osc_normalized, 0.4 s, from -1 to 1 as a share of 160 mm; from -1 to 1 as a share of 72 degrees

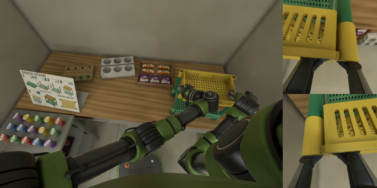R 416 -628 300, 72 -22 -66, 29 96 0, 0, tips 0 -7 145, 12 7 146, -12 8 146. L 501 -345 301, 72 -22 -65, 29 96 0, 0, tips 0 9 145, 12 -6 146, -12 -6 146. Base. Camera 99 -14 975, 50 -7 -86, -14 -99 0

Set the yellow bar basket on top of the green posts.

[0.000, 0.000, 0.000, 0.000, 0.000, 0.000, 0.91, 0.000, -0.087, 0.025, 0.000, 0.081, 0.027, 0.000, 0.081, 0.027, 0.003, 0.001, 0.000, 0.000, 0.000, 0.000, 0.90, 0.000, 0.093, 0.031, 0.000, -0.069, 0.018, 0.000, -0.092, 0.031, 0.000, 0.000, 0.000]
